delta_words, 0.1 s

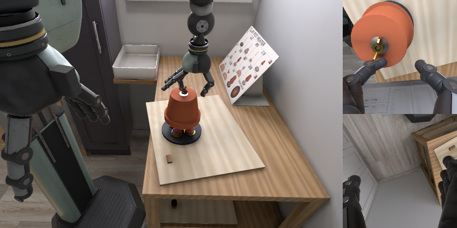R -156 233 207, 0 100 0, 30 0 95, 126, tips 0 -75 145, 23 74 147, 0 74 147, -23 74 147. L 83 411 616, -1 100 0, 98 1 -21, 44, tips 0 34 145, 23 -102 129, 0 -28 146, -23 -103 129. Base. Camera 642, 1 64 77, 100 -1 0

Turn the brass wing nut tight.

R right 0t500500500i500500500m500500500 L left 15 down 2 away 15 ccw 10 open 2t500500500i500500500m500498501r500500501 B500500500
